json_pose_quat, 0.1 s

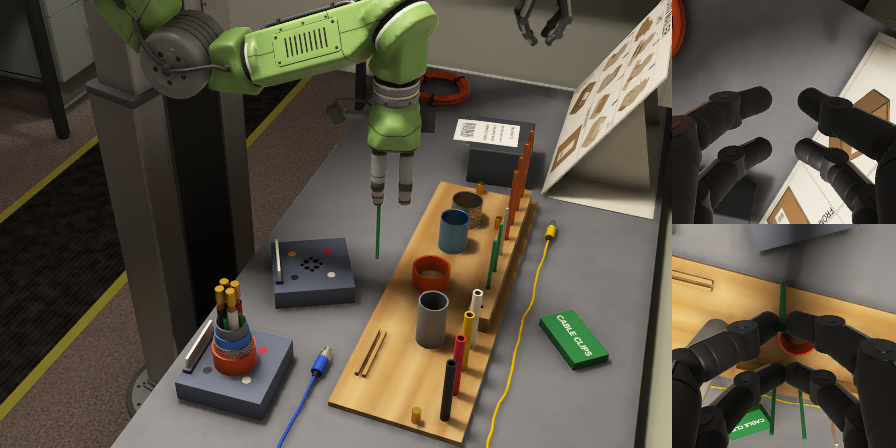R 405 -105 987, 1 0 -100, -47 88 0, 1, tips 18 -9 147, 18 8 147, -18 6 146, -18 -6 146. L 354 575 957, 0 -1 -100, 82 58 0, 15, tips 18 16 147, 18 -15 147, -18 -15 147, -18 15 147. Base. Camera 841 -904 1626, -44 66 -61, 83 55 0
{"right": {"position": [0.405, -0.105, 0.987], "rotation": [0.003, -0.243, 0.970, 0.000], "gripper": 0.001, "thumb": [0.018, -0.009, 0.147], "index": [0.018, 0.008, 0.147], "middle": [-0.018, 0.006, 0.146], "ring": [-0.018, -0.006, 0.146]}, "left": {"position": [0.354, 0.575, 0.957], "rotation": [0.003, 0.461, 0.888, -0.004], "gripper": 0.015, "thumb": [0.018, 0.016, 0.147], "index": [0.018, -0.015, 0.147], "middle": [-0.018, -0.015, 0.147], "ring": [-0.018, 0.015, 0.147]}, "base": [0.000, 0.000, 0.000]}

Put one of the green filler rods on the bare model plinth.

{"right": {"position": [0.371, -0.107, 0.986], "rotation": [-0.002, -0.322, 0.947, -0.002], "gripper": 0.000, "thumb": [0.018, -0.005, 0.145], "index": [0.018, 0.002, 0.144], "middle": [-0.018, 0.002, 0.144], "ring": [-0.018, -0.002, 0.144]}, "left": {"thumb": [0.018, 0.016, 0.146], "index": [0.018, -0.016, 0.147], "middle": [-0.018, -0.016, 0.147], "ring": [-0.018, 0.016, 0.147]}}
